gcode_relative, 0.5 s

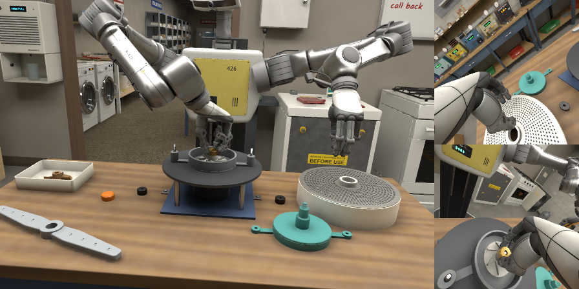R 550 5 960, -1 0 -100, -67 75 1, 18, tips 16 32 133, 27 65 136, 6 67 135, -11 47 60. L 580 325 994, 0 0 -100, -100 0 0, 39, tips 14 -23 134, 26 -78 135, 7 -78 135, -11 -43 71. Base. Camera 1382 57 1245, -95 -5 -31, -6 100 4

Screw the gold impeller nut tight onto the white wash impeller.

T1 G91 G1 X-0.4 Y0.2 Z2.1 A0.0 B0.0 C0.0 S19.8
T1 M100 (thumb) -4.0 -37.0 16.0
T1 M100 (index) 4.8 22.2 8.9
T1 M100 (middle) 0.4 18.6 8.3
T2 G91 G1 X32.1 Y-21.5 Z-0.4 A-0.1 B0.1 C-1.8 S62.8
T2 M100 (thumb) -1.9 12.2 0.1
T2 M100 (index) 0.0 -12.3 0.1
T2 M100 (middle) 0.0 -13.2 0.0
